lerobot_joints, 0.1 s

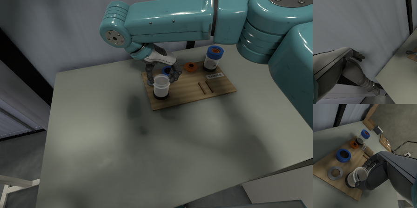R joints 108 -2 -103 74 85 -113 153, 519 -47 928, 0 0 -100, 16 -99 0, 49, tips 15 13 124, 21 77 125, 4 77 125. L joints 140 44 -82 85 90 -99 42, 526 252 1263, 0 0 -100, -100 0 0, 96, tips 15 12 123, 21 -106 124, 4 -106 125. Torso joints 237. Camera 169 -5 1280, 57 -4 -82, -7 -100 0
{"right_j1.pos": 108.3, "right_j2.pos": -1.7, "right_j3.pos": -102.7, "right_j4.pos": 74.4, "right_j5.pos": 84.9, "right_j6.pos": -113.2, "right_j7.pos": 153.4, "right_grip.pos": 51, "right_thumb_x.pos": 14.6, "right_thumb_y.pos": 13.3, "right_thumb_z.pos": 124.4, "right_index_x.pos": 21.3, "right_index_y.pos": 76.5, "right_index_z.pos": 125.2, "right_middle_x.pos": 3.7, "right_middle_y.pos": 77.3, "right_middle_z.pos": 125.1, "left_j1.pos": 139.5, "left_j2.pos": 43.6, "left_j3.pos": -81.7, "left_j4.pos": 85.1, "left_j5.pos": 90.4, "left_j6.pos": -99.5, "left_j7.pos": 41.7, "left_grip.pos": 100, "left_thumb_x.pos": 15.2, "left_thumb_y.pos": 12.0, "left_thumb_z.pos": 123.1, "left_index_x.pos": 21.2, "left_index_y.pos": -105.7, "left_index_z.pos": 124.2, "left_middle_x.pos": 4.1, "left_middle_y.pos": -106.2, "left_middle_z.pos": 125.3, "t1.pos": 236.9}

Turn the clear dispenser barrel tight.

{"right_j1.pos": 108.4, "right_j2.pos": -1.7, "right_j3.pos": -102.6, "right_j4.pos": 74.3, "right_j5.pos": 85.0, "right_j6.pos": -113.4, "right_j7.pos": 153.3, "right_grip.pos": 53, "right_thumb_x.pos": 14.6, "right_thumb_y.pos": 13.2, "right_thumb_z.pos": 124.5, "right_index_x.pos": 21.3, "right_index_y.pos": 78.5, "right_index_z.pos": 125.2, "right_middle_x.pos": 3.7, "right_middle_y.pos": 79.3, "right_middle_z.pos": 125.1, "left_j1.pos": 139.5, "left_j2.pos": 43.6, "left_j3.pos": -81.7, "left_j4.pos": 85.1, "left_j5.pos": 90.4, "left_j6.pos": -99.5, "left_j7.pos": 41.7, "left_grip.pos": 100, "left_thumb_x.pos": 15.2, "left_thumb_y.pos": 12.0, "left_thumb_z.pos": 123.1, "left_index_x.pos": 21.2, "left_index_y.pos": -105.7, "left_index_z.pos": 124.2, "left_middle_x.pos": 4.1, "left_middle_y.pos": -106.2, "left_middle_z.pos": 125.3, "t1.pos": 236.9}
